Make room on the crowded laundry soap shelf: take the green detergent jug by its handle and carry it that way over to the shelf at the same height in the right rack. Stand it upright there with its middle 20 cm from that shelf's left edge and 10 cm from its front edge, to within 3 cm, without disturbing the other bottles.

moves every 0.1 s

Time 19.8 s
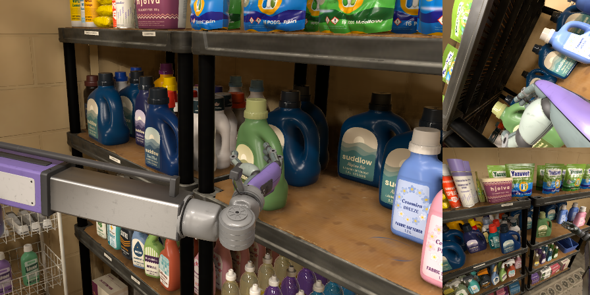C515 R517568492467469589594489531062t515509622i521586623m504586623r488587620l472588605e483587447

hold
hold
hold
hold
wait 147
done
